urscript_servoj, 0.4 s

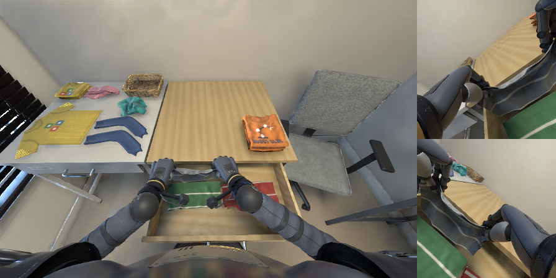R joints 2 30 -51 131 -19 -58 48, 401 -29 850, 37 21 -91, 86 29 42, 0, tips 17 40 126, 23 53 126, 4 50 126, -12 47 122, -27 49 109. L joints -12 37 -38 137 -29 -63 56, 398 149 850, 42 -2 -91, -91 5 -42, 0, tips 15 -41 126, 20 -54 126, 4 -52 127, -12 -47 122, -28 -49 109. Torso joints 703. Base. Head 0 52. Camera 125 0 1407, 61 0 -79, 0 -100 0
servoj([0.0263, 0.5157, -0.8862, 2.2862, -0.3277, -1.0123, 0.8385]) # right
rq_move(255) # right
set_thumb([0.017, 0.040, 0.126]) # right
set_index([0.023, 0.053, 0.126]) # right
set_middle([0.004, 0.050, 0.126]) # right
set_ring([-0.012, 0.047, 0.122]) # right
set_little([-0.027, 0.049, 0.109]) # right
servoj([-0.2076, 0.6400, -0.6607, 2.3911, -0.4997, -1.0950, 0.9835]) # left
rq_move(255) # left
set_thumb([0.015, -0.041, 0.126]) # left
set_index([0.020, -0.054, 0.126]) # left
set_middle([0.004, -0.052, 0.127]) # left
set_ring([-0.012, -0.047, 0.122]) # left
set_little([-0.028, -0.049, 0.109]) # left
set_torso([0.703])
set_base([0.000, 0.000, 0.0000])
set_head([0.0009, 0.9085])

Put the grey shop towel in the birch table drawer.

servoj([0.0987, 0.4958, -0.8775, 2.2428, -0.2044, -1.0764, 0.7987]) # right
set_thumb([0.018, 0.065, 0.115]) # right
set_index([0.020, 0.038, 0.120]) # right
set_middle([0.005, 0.041, 0.122]) # right
set_little([-0.028, 0.049, 0.109]) # right
servoj([-0.1234, 0.6120, -0.6541, 2.3509, -0.3685, -1.1674, 0.9220]) # left
set_thumb([0.017, -0.065, 0.115]) # left
set_index([0.020, -0.040, 0.120]) # left
set_middle([0.005, -0.042, 0.122]) # left
set_ring([-0.012, -0.048, 0.122]) # left
set_little([-0.027, -0.050, 0.109]) # left
set_base([0.000, 0.000, -0.0001])
set_head([-0.0009, 0.9080])
